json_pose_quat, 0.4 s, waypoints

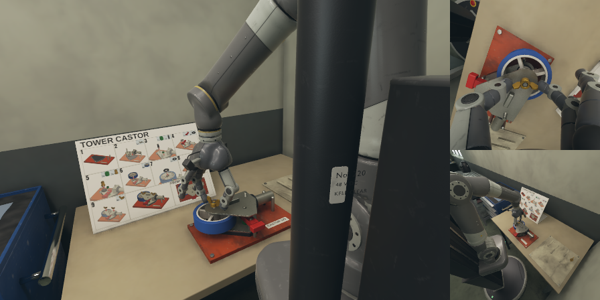R 345 255 102, 1 2 -100, 67 75 2, 46, tips 0 -35 176, 30 100 174, 0 34 178, -30 99 173. Base. Camera -244 256 435, 95 -7 -31, -9 -99 -6
{"arm": {"position": [0.345, 0.255, 0.102], "rotation": [0.002, 0.356, 0.934, 0.012], "gripper": 0.046, "thumb": [0.000, -0.035, 0.176], "index": [0.030, 0.100, 0.174], "middle": [0.000, 0.034, 0.178], "ring": [-0.030, 0.099, 0.173]}, "base": [0.000, 0.000, 0.000]}

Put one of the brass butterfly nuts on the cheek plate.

{"arm": {"position": [0.348, 0.246, 0.107], "rotation": [0.002, 0.356, 0.934, 0.013], "gripper": 0.055, "thumb": [0.000, -0.040, 0.176], "index": [0.030, 0.105, 0.171], "middle": [0.000, 0.037, 0.178], "ring": [-0.030, 0.104, 0.171]}}
